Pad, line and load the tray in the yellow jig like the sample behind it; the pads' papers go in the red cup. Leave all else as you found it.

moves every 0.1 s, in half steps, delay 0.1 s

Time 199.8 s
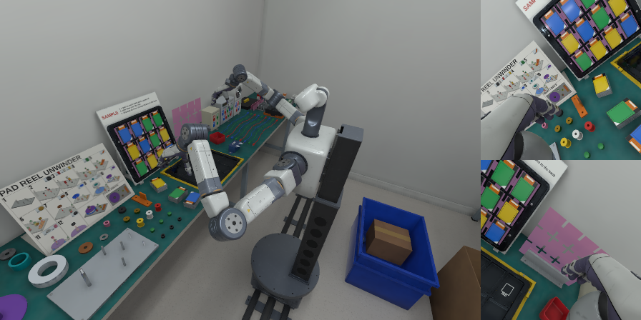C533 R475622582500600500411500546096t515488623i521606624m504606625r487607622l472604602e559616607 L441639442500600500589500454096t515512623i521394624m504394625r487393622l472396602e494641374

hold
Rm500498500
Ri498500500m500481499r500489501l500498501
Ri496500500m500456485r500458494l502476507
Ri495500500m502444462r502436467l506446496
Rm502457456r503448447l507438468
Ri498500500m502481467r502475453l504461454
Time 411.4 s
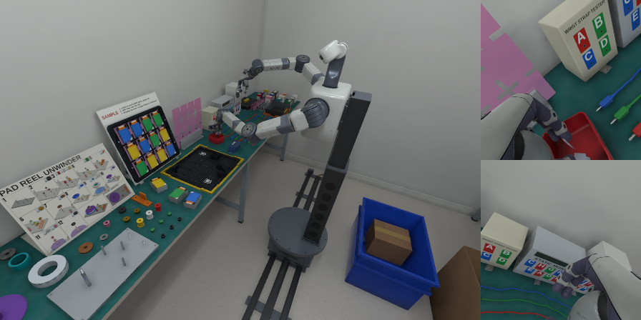C533 R510630684500600500429500571031t515524624i523570625m506570626r490540566l479539560e610576682 L466693631509599511575500434020t515473624i522443626m504433625r491460563l481461557e521643538

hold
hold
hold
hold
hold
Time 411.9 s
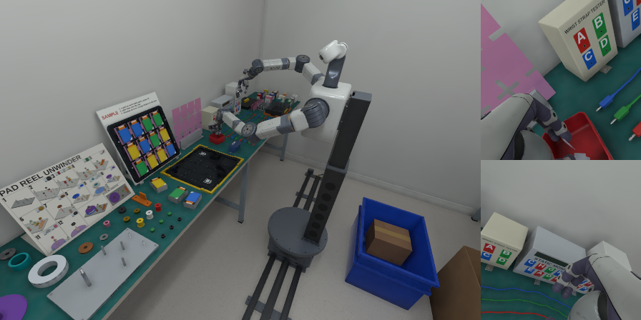C533 R510630684500600500429500571031t515524624i523570625m506570626r490540566l479539560e610576682 L466693631509599511575500434020t515473624i522443626m504433625r491460563l481461557e521643538

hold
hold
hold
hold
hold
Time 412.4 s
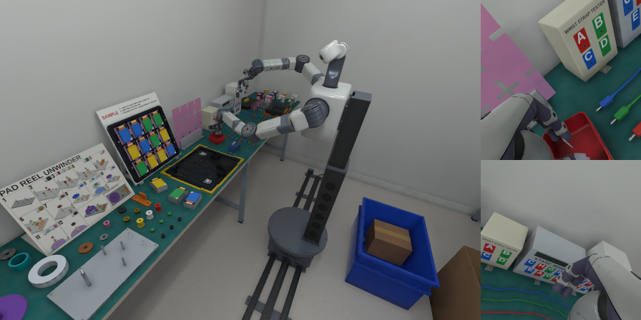C533 R510630684500600500429500571031t515524624i523570625m506570626r490540566l479539560e610576682 L466693631509599511575500434020t515473624i522443626m504433625r491460563l481461557e521643538

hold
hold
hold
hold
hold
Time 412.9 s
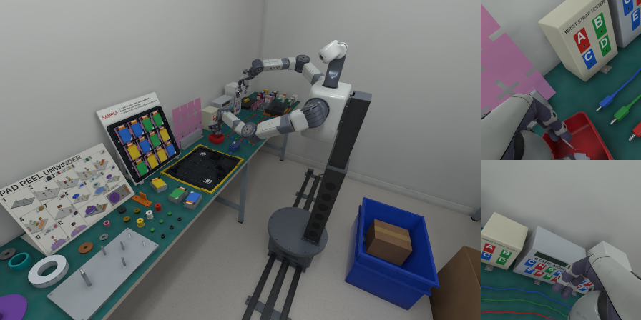C533 R510630684500600500429500571031t515524624i523570625m506570626r490540566l479539560e610576682 L466693631509599511575500434020t515473624i522443626m504433625r491460563l481461557e521643538

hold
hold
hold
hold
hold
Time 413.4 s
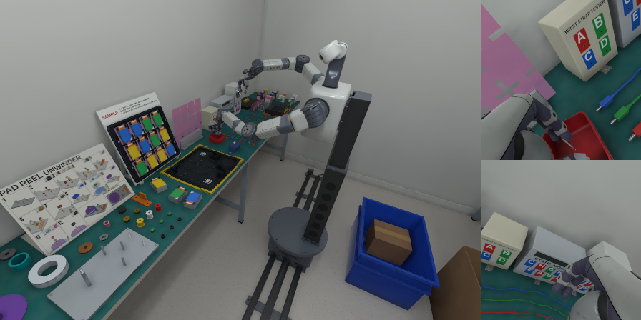C533 R510630684500600500429500571031t515524624i523570625m506570626r490540566l479539560e610576682 L466693631509599511575500434020t515473624i522443626m504433625r491460563l481461557e521643538

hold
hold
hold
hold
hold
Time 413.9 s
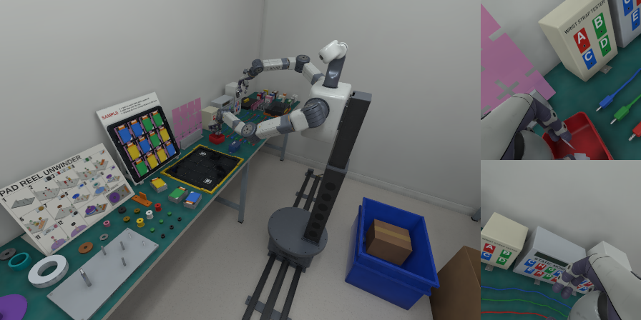C533 R510630684500600500429500571031t515524624i523570625m506570626r490540566l479539560e610576682 L466693631509599511575500434020t515473624i522443626m504433625r491460563l481461557e521643538

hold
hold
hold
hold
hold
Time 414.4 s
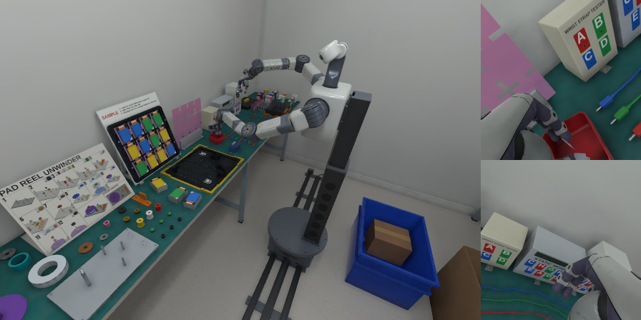C533 R510630684500600500429500571031t515524624i523570625m506570626r490540566l479539560e610576682 L466693631509599511575500434020t515473624i522443626m504433625r491460563l481461557e521643538

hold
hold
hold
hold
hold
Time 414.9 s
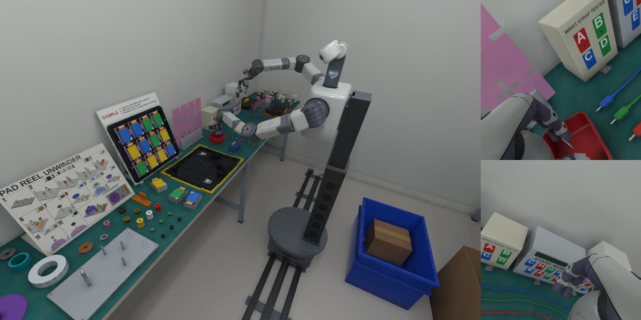C533 R510630684500600500429500571031t515524624i523570625m506570626r490540566l479539560e610576682 L466693631509599511575500434020t515473624i522443626m504433625r491460563l481461557e521643538

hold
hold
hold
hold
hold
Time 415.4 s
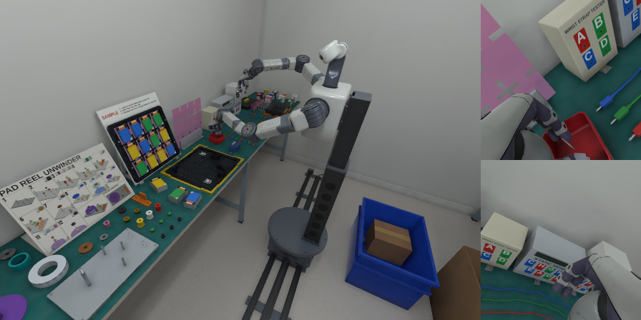C533 R510630684500600500429500571031t515524624i523570625m506570626r490540566l479539560e610576682 L466693631509599511575500434020t515473624i522443626m504433625r491460563l481461557e521643538

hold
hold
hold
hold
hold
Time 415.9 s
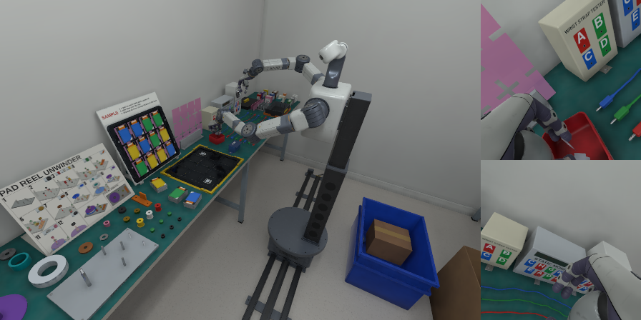C533 R510630684500600500429500571031t515524624i523570625m506570626r490540566l479539560e610576682 L466693631509599511575500434020t515473624i522443626m504433625r491460563l481461557e521643538

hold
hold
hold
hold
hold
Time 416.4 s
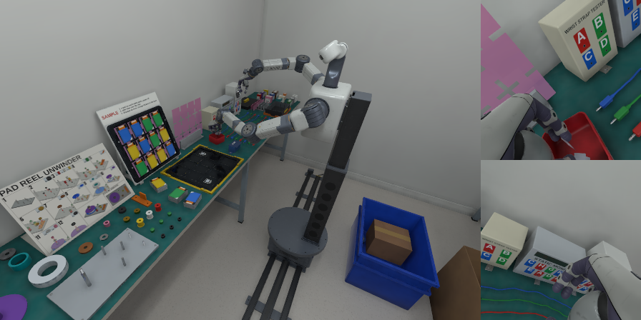C533 R510630684500600500429500571031t515524624i523570625m506570626r490540566l479539560e610576682 L466693631509599511575500434020t515473624i522443626m504433625r491460563l481461557e521643538

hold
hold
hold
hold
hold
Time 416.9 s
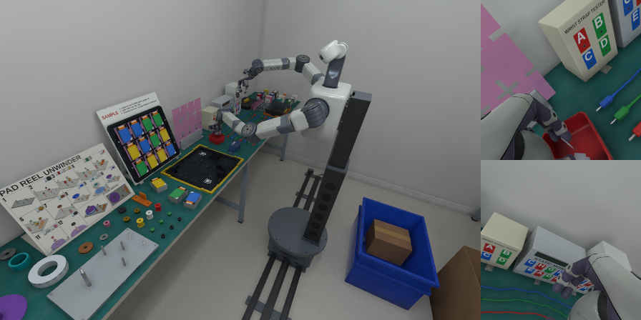C533 R510630684500600500429500571031t515524624i523570625m506570626r490540566l479539560e610576682 L466693631509599511575500434020t515473624i522443626m504433625r491460563l481461557e521643538

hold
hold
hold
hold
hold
